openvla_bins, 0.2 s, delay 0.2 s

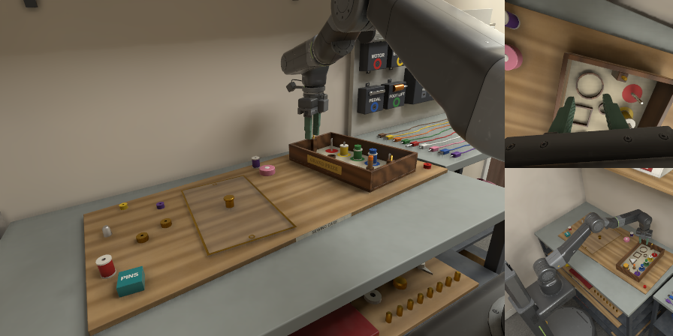R 196 -114 952, 5 91 40, 63 -34 69, 40. Base. Camera 381, -9 -92 -38

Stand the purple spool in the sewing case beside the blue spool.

85 134 127 130 127 131 93 128 128 128
